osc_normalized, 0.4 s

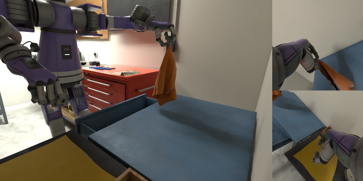R 438 -252 994, 0 0 -100, 94 34 0, 15, tips 17 26 106, 17 68 108, 6 43 74, -10 40 66. L 537 230 1163, 37 6 -93, -91 -16 -37, 0, tips 14 -40 106, 19 -51 108, 7 -45 63, -10 -43 56. Base. Camera 865 -380 1156, -62 73 -28, 76 65 1

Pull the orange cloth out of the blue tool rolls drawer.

[0.007, -0.010, -0.002, 0.000, 0.000, 0.000, 0.69, 0.000, 0.000, 0.000, 0.000, 0.000, 0.000, 0.000, 0.000, 0.000, 0.000, 0.000, 0.000, 0.204, -0.009, -0.110, -0.001, 0.019, 0.375, 1.00, 0.000, 0.000, 0.000, 0.000, 0.000, 0.000, 0.000, 0.000, 0.000, 0.000, 0.000, 0.000, 0.000, 0.000, 0.000]
